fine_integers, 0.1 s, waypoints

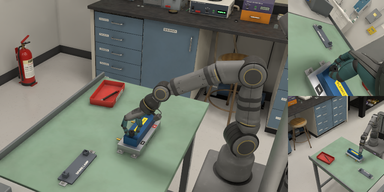R 453 83 86, -1 -1 -100, 96 29 -1, 17, tips 13 26 104, 18 56 105, 3 56 105. Base. Camera 43 1015 842, 32 -80 -50, -92 -40 5
45304,8260,8599,-18744,-25170,195,1714,1277,2616,10380,1832,5585,10521,334,5595,10520,0,0,0

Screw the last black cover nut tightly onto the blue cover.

45327,8349,8561,-24510,-19611,24,234,1486,3897,9978,1731,4376,10119,406,4849,10259,-7,2,6
